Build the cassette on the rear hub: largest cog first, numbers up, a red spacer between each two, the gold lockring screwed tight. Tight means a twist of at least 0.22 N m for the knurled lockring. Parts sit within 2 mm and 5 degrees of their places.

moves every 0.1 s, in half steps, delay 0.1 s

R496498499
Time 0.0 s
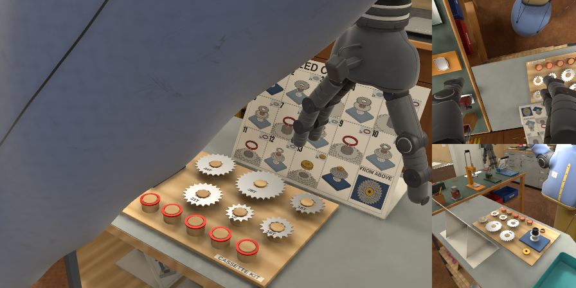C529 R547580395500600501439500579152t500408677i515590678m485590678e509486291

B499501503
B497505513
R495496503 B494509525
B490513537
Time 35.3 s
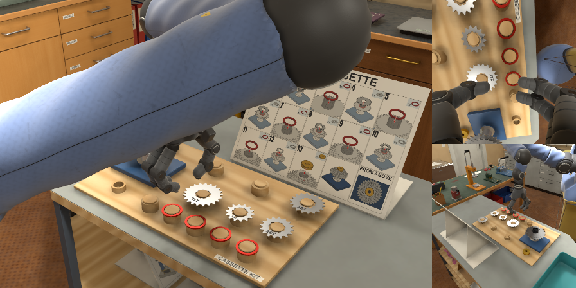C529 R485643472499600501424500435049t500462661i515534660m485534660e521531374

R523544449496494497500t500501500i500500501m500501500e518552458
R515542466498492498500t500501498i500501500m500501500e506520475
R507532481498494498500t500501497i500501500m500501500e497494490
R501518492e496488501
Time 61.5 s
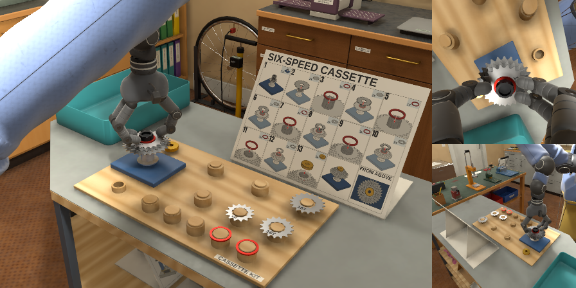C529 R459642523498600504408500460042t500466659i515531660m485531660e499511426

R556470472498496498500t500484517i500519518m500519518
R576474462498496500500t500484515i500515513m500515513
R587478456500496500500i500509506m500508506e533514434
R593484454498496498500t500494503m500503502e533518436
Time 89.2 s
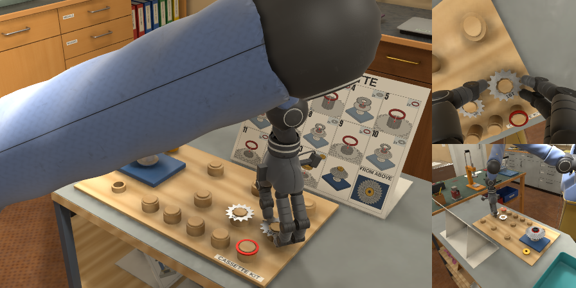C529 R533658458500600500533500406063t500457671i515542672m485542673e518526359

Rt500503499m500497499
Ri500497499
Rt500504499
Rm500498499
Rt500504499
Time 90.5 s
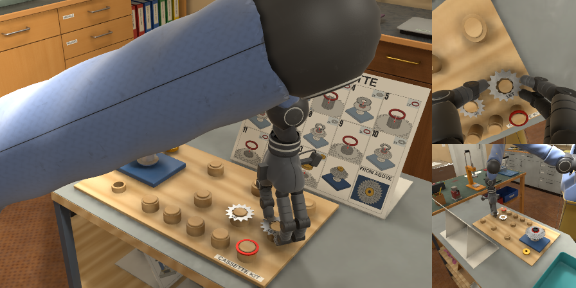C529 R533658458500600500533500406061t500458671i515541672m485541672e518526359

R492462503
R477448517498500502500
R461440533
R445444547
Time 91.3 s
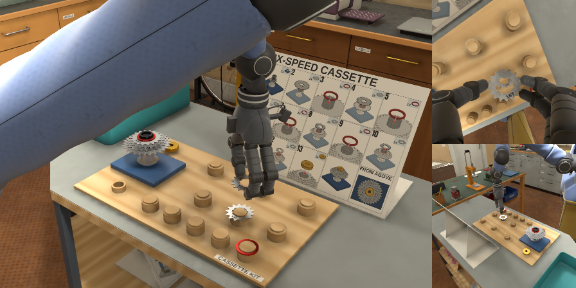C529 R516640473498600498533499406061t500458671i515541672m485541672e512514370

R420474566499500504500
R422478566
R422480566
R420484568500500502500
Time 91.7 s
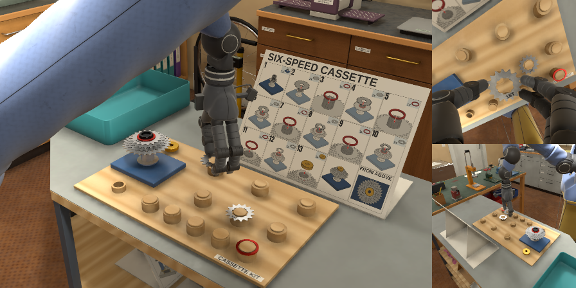C529 R499635488497600497534498406061t500458671i515541672m485541672e507508385

R420488568499500504500
R420490568
R422492568
R422494568502500502500e492516574
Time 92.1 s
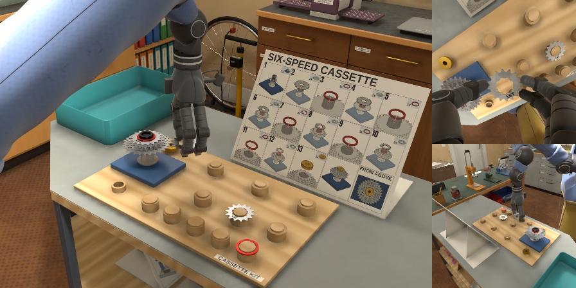C529 R482633503496600496534498406061t500458671i515541672m485541672e501503403

R422498566501500504500e502532573
R429502561e501532567
R436504554500500502500e503538563
R446508543500500502500e500534555
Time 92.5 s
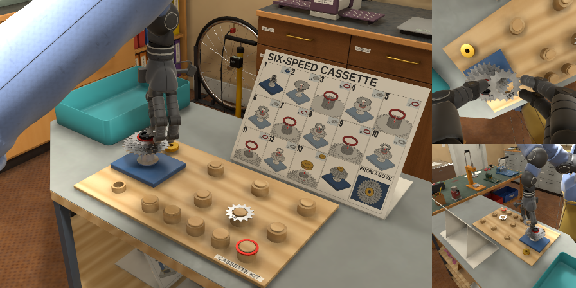C529 R466633517495600496534498406061t500458671i515541672m485541672e498505418

R459512535
R473510520502500502500
R487508508
R494504501
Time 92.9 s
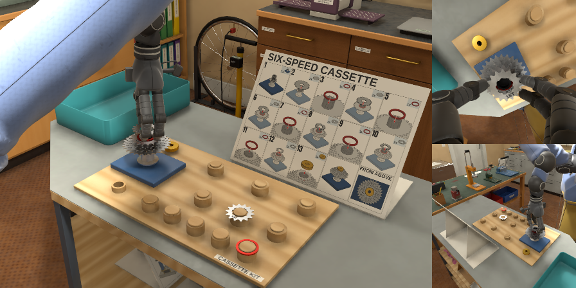C529 R459636523494600495534498406061t500458671i515541672m485541672e496509428

hold
hold
R498504500
R500508500
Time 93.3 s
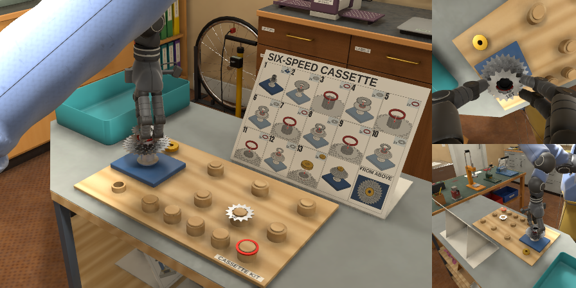C529 R458637524493600496534498406061t500458671i515541672m485541672e496510429

R500508498
R498504498
R496500497
R494498497
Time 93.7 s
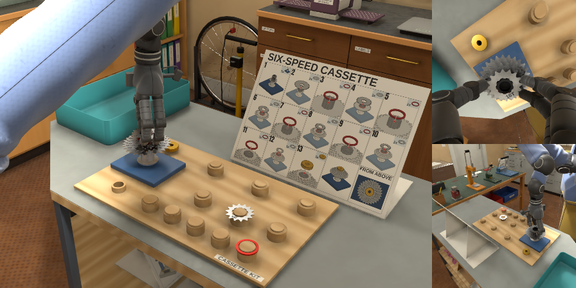C529 R459639524493600496534498406061t500458671i515541672m485541672e496511429

R494498497503500494500e508510503
R496498497505500491500e507514505
R496498497503500492500e509516505
R498498500501500494500e509518507
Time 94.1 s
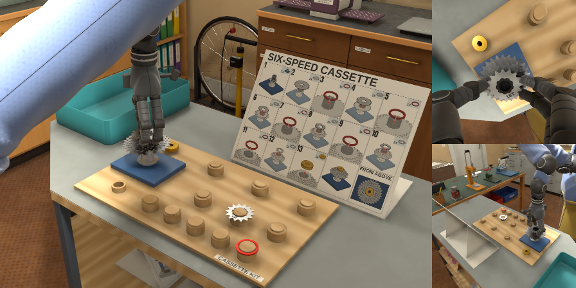C529 R458639524497600498534499406061t500458671i515541672m485541672e497512429

R498498500
hold
hold
hold
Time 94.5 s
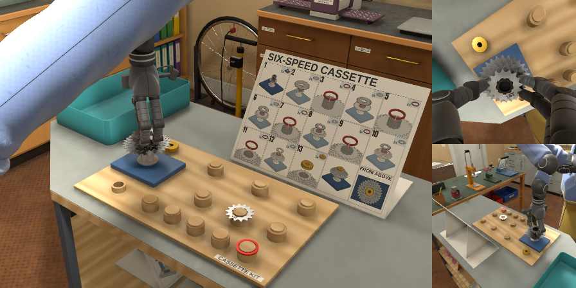C529 R458640524499600498534498406061t500458671i515541672m485541671e498513430

hold
hold
hold
R496498497
R497498495
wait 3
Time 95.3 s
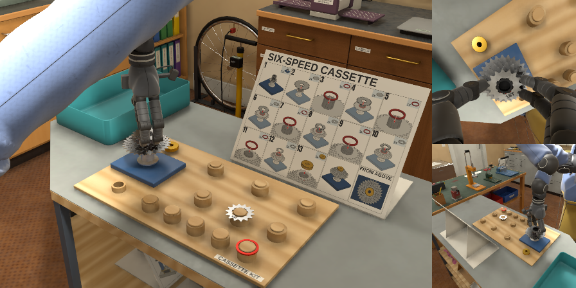C529 R458640523499600498534499406061t500457671i515541672m485541671e498513430

Rt500502499i500498499m500499500
Rt500501500i500500501m500500501
Rt500499503i500502503m500502503
hold
hold
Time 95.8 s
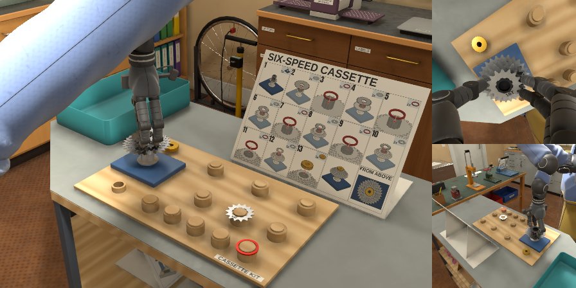C529 R458640523499600498534499406064t500456672i515543673m485543673e498513430

Rt500500501
R498496500t500497505i500502505m500502504
R498492498i500503505
R498492498t500498504i500503505
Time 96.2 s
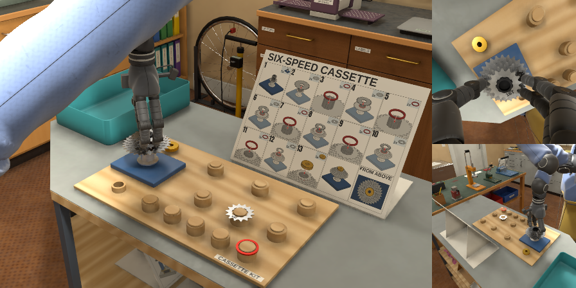C529 R458639523499600498534498406069t500453676i515544677m485545677e498513430

Ri500502502
R498496500i500499499
hold
Rt500501500
R499494494t500501499
R504486488
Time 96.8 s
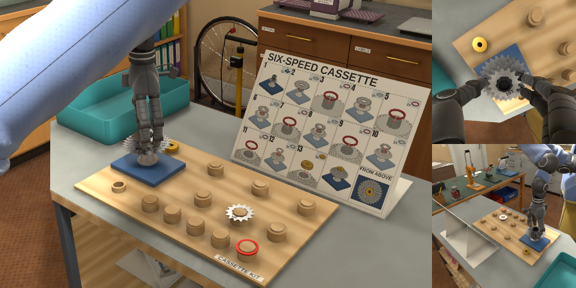C529 R458638523499600498534498406071t500452679i515545678m485546678e498513430

R516480474500502500500t500505491i500493487m500492487
R529478454500504500500t500500498i500489482m500489482
R541482435502506498500t500500499i500495492m500495492
R553484423500508498500t500505496i500502503m500502503e548522416
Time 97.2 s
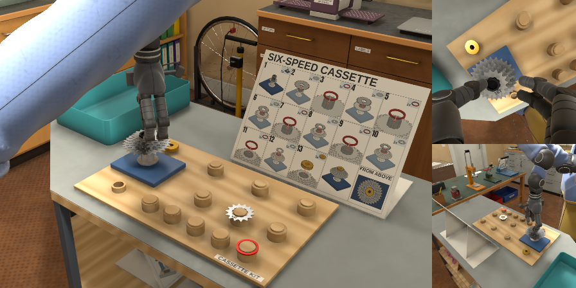C529 R463635516499600499532499405059t500454674i515535664m485535664e501512422

R558490415498508500500t500503495i500499496m500499496
R559494413498508500500t500506491
R559498413500508498500t500504491
R557500413498506498500t500504492
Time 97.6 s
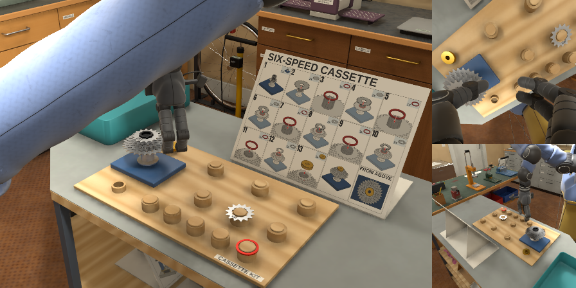C529 R476634498499600500526500403052t500460667i515534661m485534661e511517402

R559502411498506498500t500502495e541554407
R559504413498508498500t500502496
R554508417498508500500t500500503i500498500m500498500
R548508428498506498500t500499502i500500501m500499500
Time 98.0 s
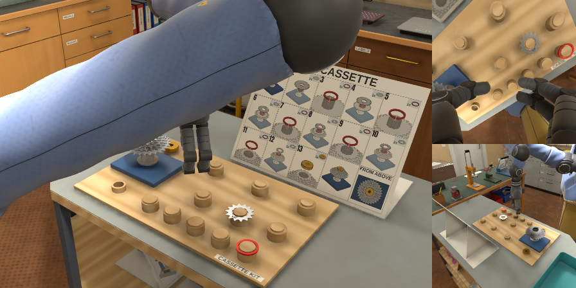C529 R489635480499600500521501402048t500464659i515534660m485534660e520529380

R545508436498504498500t500501499i500501500m500500501
R538510443496504497500i500501500m500501500e512540443
R534510448496504497500t500501497e501514450
R531508450498504498500e495504451
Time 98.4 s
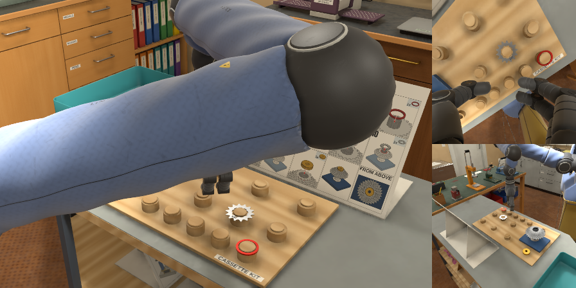C529 R499638467499600500517501402047t500464660i515534660m485534660e525542364

R531508452498504498500e497508449
R531512454498504498500e496510453
R530516456498506498500e490496454
R529518454e482476455
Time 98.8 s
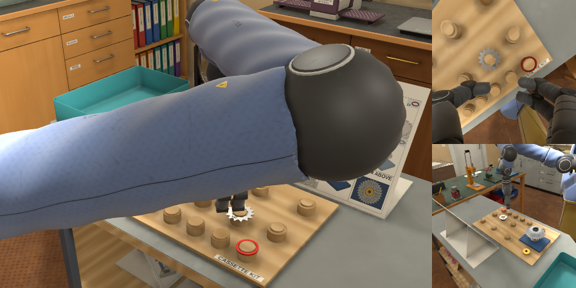C529 R506641457499600500514500401047t500464658i515534660m485534660e524543352

R531522452500504498500e474456454
R534532446500506498500e466442457
R531540450500508500500e466442469
R521540465500508500500e476454486
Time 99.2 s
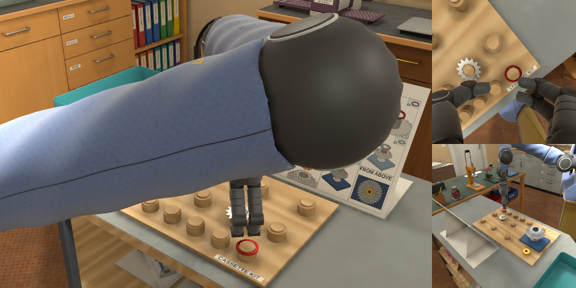C529 R514648446500600500510500401047t500464658i515534660m485534660e519534343

R511532479e488474498
R503524490e498494500
R499512496
R498502498
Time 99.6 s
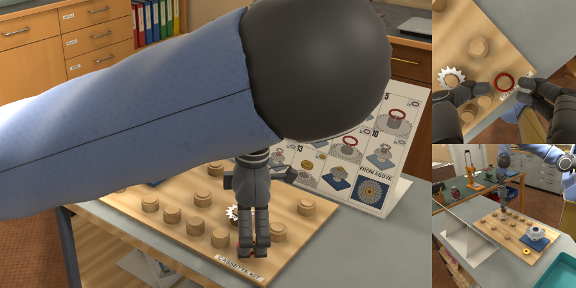C529 R517655442500600499507500400047t500464658i515534660m485534660e515528342

hold
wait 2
R496498499
R498508500
R498518500
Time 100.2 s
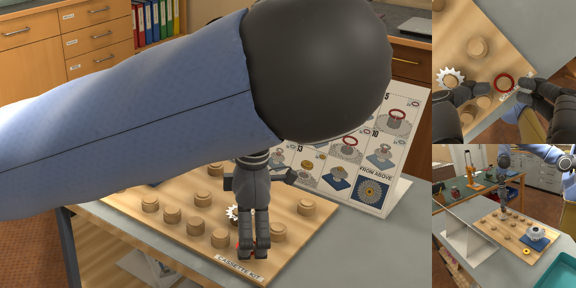C529 R517656442500600500508500400047t500464658i515534660m485534660e515528342

R498518500500502500500
R498512500
hold
hold
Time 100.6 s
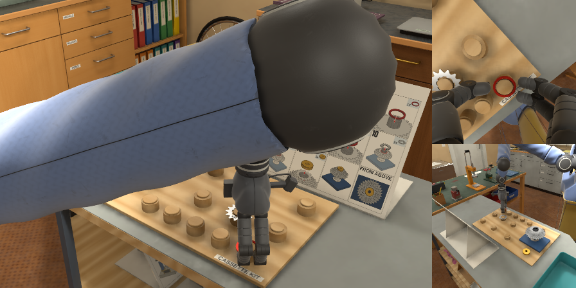C529 R517660442500600500507500400047t500464658i515534660m485534660e517530343

Rt500503500i500496500m500496500
Rt500511500i500489500m500488500
Ri500489500m500489500
Rt500505500i500495500m500495500
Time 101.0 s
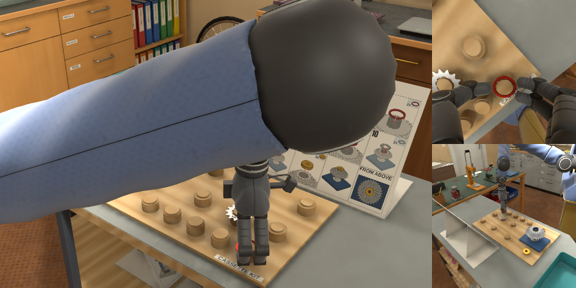C529 R517660442500600500507500400039t500468659i515530660m485530660e517530343

Rt500499499i500500499m500499499
Rt500501498i500499498m500498498
hold
Rt500503499i500498499
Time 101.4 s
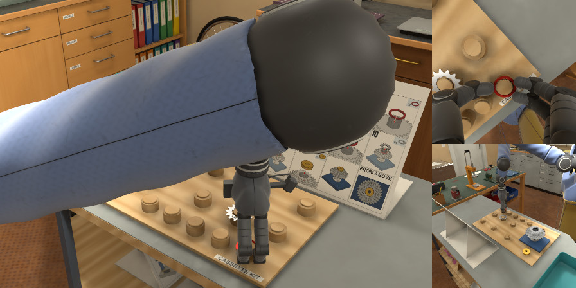C529 R517660442500600500507500400034t500471658i515527660m485527660e517530343

Ri500498500m500498500
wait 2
R498494498
R498486500
R496474501
R491462505
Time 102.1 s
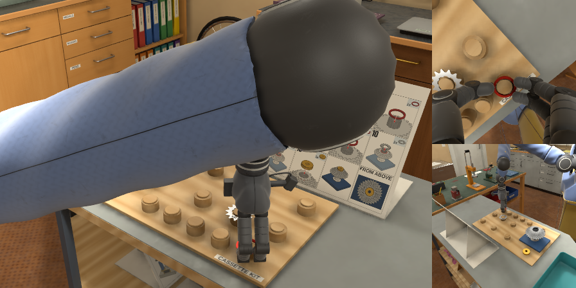C529 R517658442500600500507500400033t500471658i515526660m485527660e517530342

R481448522502500502500
R470442540
R457444559500500502500
R448452569
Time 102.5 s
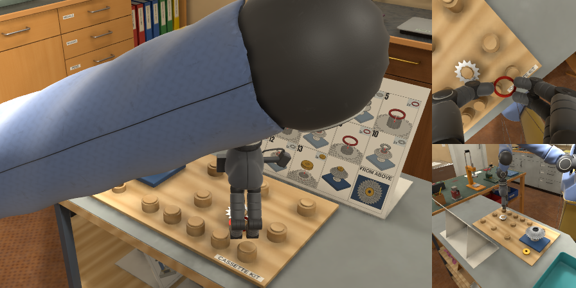C529 R512647449499600500507501400033t500471658i515526660m485527660e515526344

R445460575499500504500
R445466573
R443472575
R441474579500500502500
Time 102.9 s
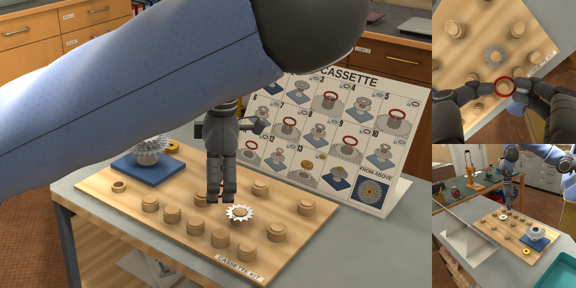C529 R501640465498600499507500400033t500471658i515526660m485527660e515521360

R440478582501500504500m500496499
R440482584501500504500
R440484582
R438484584502500502500
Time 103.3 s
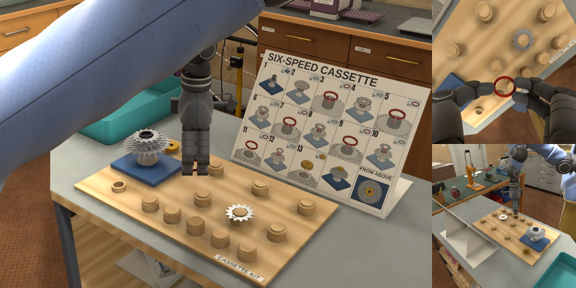C529 R488636483496600498507498400032t500471658i515526660m485526660e510512380

R438488584503500505500
R438490584
R440494582
R440496584502500502500
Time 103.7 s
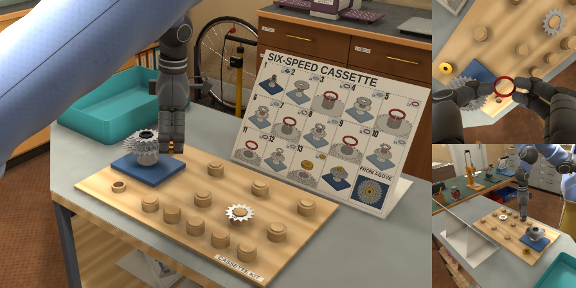C529 R474634501495600498507499400032t500471658i515526660m485526660e503505400

R443502579501500504500e489518581
R450504572e502534569
R460508557e500530557
R468510544502500502500e502528547
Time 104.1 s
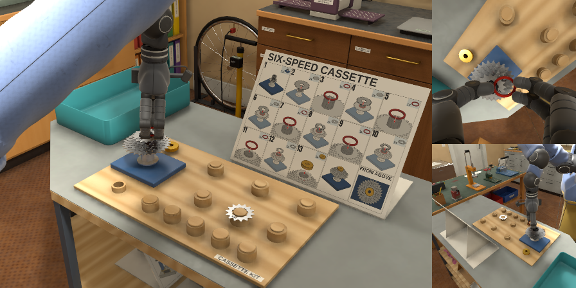C529 R462635518493600498507499400032t500471658i515526660m485526660e498506419

R476510529e510534532
R486510514e516534516
R495506505e513522506
hold
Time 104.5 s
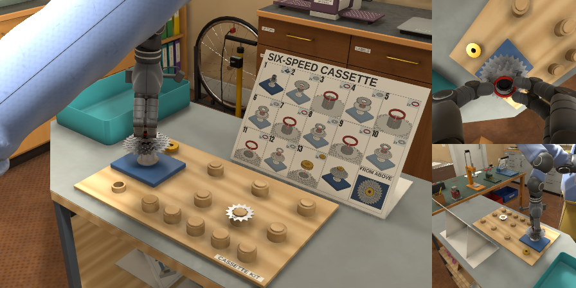C529 R458638523492600498507499400032t500471658i515526660m485526660e499512426

hold
hold
R498502498500500502500
R498508498
R498508498500500502500
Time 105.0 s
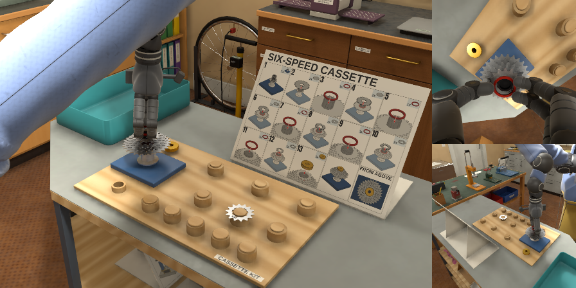C529 R458638524491600499507499400032t500471658i515526660m485526660e499513426

R498504498
R496500497
R494498497501500496500
R494500499501500492500
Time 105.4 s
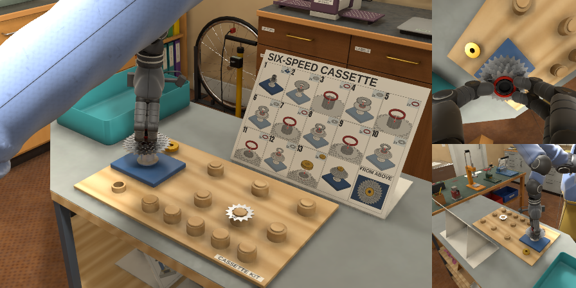C529 R459640524490600498507499400032t500471658i515526660m485526660e500514427

R496502499501500490500
hold
hold
hold
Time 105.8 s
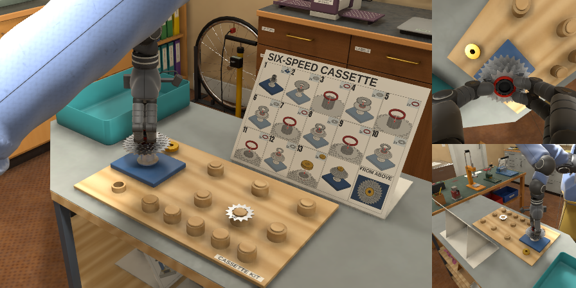C529 R458641523496600499507499400032t500471658i515526660m485526660e498512428

hold
Rt500502500m500497499
Rt500501500i500499500m500499500
Rt500499500i500501500m500501500
Rt500497500i500502500m500502500
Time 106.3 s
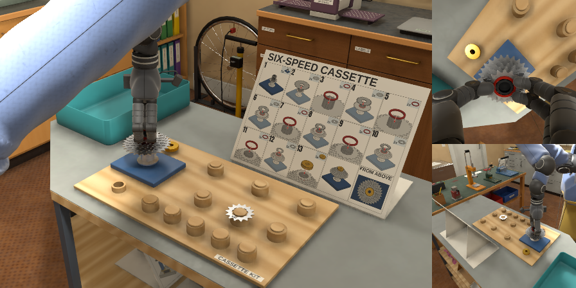C529 R458641523496600499507499400032t500471658i515526660m485526660e498512428

Rt500496500i500504500m500504500
Rt500496500i500504500m500504500
Rt500497500i500504500
Rt500497501i500503501
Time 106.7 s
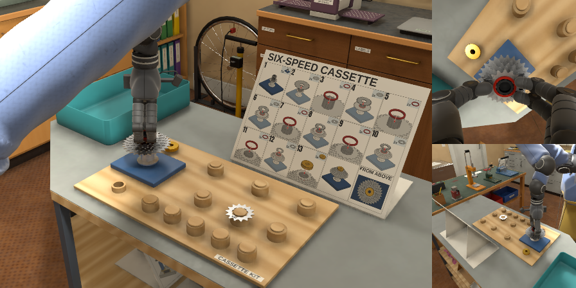C529 R458641524496600499507499400039t500467658i515529659m485530660e498512428

Rt500498500i500503501
hold
hold
Rt500498502i500501501
Rt500501501i500499500m500499499
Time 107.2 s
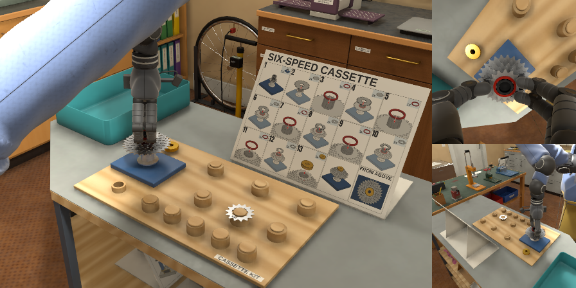C529 R458641524496600499507499400043t500465658i515531659m485530660e498512428

Ri500498500m500498499
Rt500502500
R498496498t500502499i500499500m500499500
R503490492i500501500m500501500
R510482485500498500500t500501500
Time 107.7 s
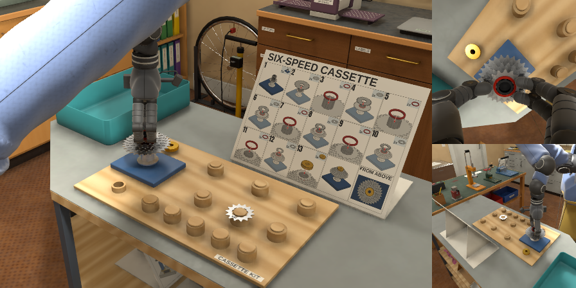C529 R458641524496600499507499400040t500467658i515529659m485529659e498512428

R525478469500496498500t500499502i500503502m500503502
R543478453500496498500t500496504i500506505m500506505
R559484440500494498500t500493506i500508506m500508506e538512431
R570488431500494498500t500495503
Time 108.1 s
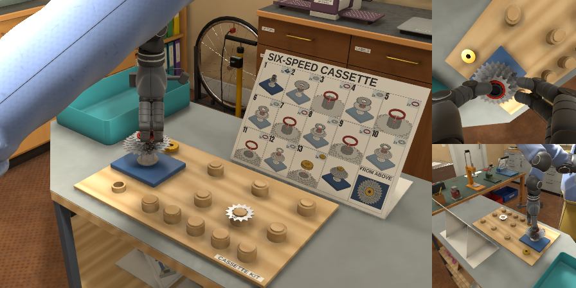C529 R464637517496600499509500400044t500466660i515532662m485532662e501511420

R573496425500494498500
R571498427498494498500t500499500
R571504427498494498500
R571508427498496498500e537538422
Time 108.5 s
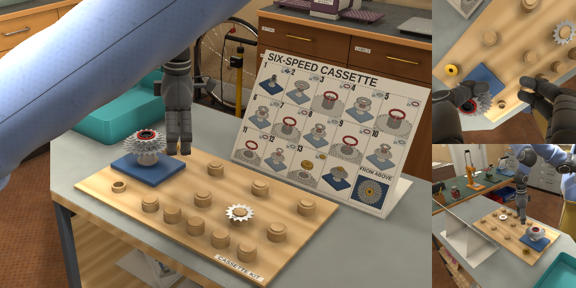C529 R480636502497600500514501401054t500461663i515538666m485538666e510515401

R573512427498496498500t500499500e537546420
R573516427499494496500t500499501e531540422
R573520427499494496500e512514431
R568526431499494496500e509512437
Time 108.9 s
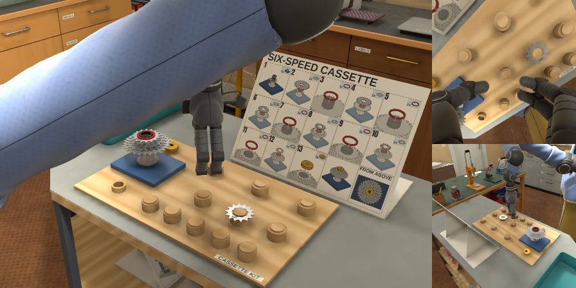C529 R497640487497600500518501402055t500460664i515538666m485538666e517524383

R559532440499494496500e509516447
R550538446e501504462
R536540461498496498500e501502480
R522536475501494496500e506512489
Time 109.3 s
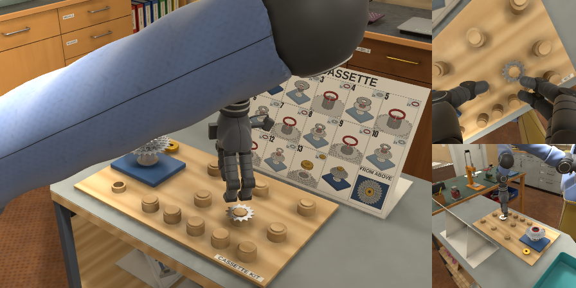C529 R510647474498600500522501402056t500460664i515538666m485538666e519526370

R512530488e508518497
R503518492500498498500e508516501
R498506498
hold
